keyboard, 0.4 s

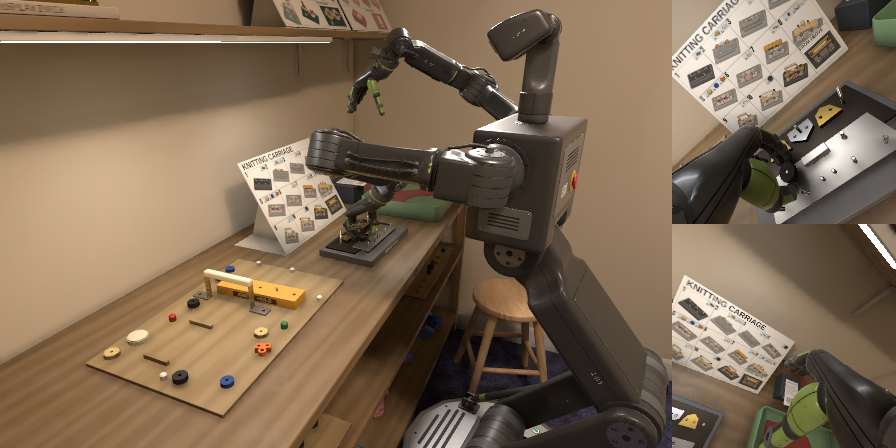R 90 190 1437, 0 100 0, -80 0 59, 96, tips 15 -12 123, 21 106 124, 4 106 125, -13 107 122, -28 104 102. L 70 522 1219, 1 100 -1, 86 -1 -51, 31, tips 15 -24 124, 23 -69 126, 6 -69 125, -10 -40 64, -22 -40 57. Base. Camera 574, -1 37 93, 100 1 0

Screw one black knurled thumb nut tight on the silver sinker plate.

R> d1 w1 L> r2 w1 q31 j1 x1 little 1 1 2
